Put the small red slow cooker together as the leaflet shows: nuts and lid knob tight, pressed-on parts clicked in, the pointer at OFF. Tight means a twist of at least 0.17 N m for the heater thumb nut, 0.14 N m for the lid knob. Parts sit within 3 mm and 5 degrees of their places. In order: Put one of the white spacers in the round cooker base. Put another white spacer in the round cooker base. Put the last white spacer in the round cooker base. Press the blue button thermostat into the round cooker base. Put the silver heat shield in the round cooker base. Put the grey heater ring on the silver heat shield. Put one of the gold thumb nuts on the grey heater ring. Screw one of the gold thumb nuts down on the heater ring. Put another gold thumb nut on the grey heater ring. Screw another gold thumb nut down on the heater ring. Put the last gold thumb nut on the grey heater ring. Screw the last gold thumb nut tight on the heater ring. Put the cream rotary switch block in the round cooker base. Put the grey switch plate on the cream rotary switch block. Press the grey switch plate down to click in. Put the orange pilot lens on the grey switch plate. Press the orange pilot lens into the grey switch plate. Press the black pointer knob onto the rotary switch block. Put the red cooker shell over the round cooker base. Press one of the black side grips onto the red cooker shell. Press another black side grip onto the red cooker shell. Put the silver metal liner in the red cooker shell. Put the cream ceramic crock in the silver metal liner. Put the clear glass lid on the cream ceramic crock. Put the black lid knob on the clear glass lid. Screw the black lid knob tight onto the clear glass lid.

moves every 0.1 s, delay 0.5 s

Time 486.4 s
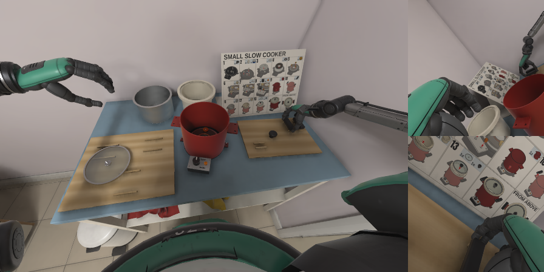C552 R608619366499600501492499600066t515506625i524587625m506587625r490540561l479540555e624542264 L434557328551581528428558462040t515481624i520426625m504426625r488425622l473423609e399584245 E491548

R500456500r500501498l500501499
R500450501
R499448501
R494449500r500502499l500501499
R486451498500501500500
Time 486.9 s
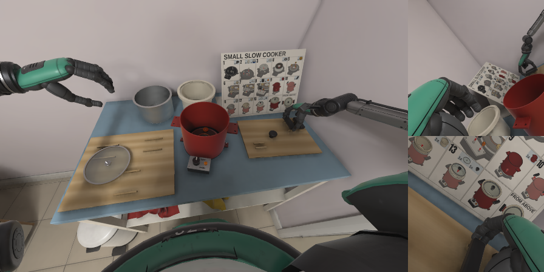C552 R608614366500600501492499600066t515506625i524587625m506587625r490541558l478540552e625539263 L434557328551581528428558462040t515481624i520426625m504426625r488425622l473423609e399584245 E491548

R475458496
R463469495500502500500
R454481494499503500500
R450491493499503500500
